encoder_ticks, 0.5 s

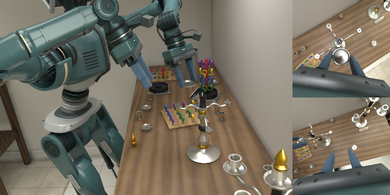R joints 130 66 -102 119 -79 83 38, 434 -254 1183, 41 12 -90, 27 -96 0, 42. L joints 114 16 -103 97 -85 70 57, 479 -20 1090, 31 -14 -94, -41 -91 0, 53. Torso joints 428. Base. Camera 708 -873 1439, -38 83 -41, 92 37 -10
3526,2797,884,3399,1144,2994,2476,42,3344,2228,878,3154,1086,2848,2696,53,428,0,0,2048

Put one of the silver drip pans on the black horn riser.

3526,2797,884,3399,1145,2994,2475,42,3337,2219,877,3125,1083,2848,2677,43,428,0,0,2048
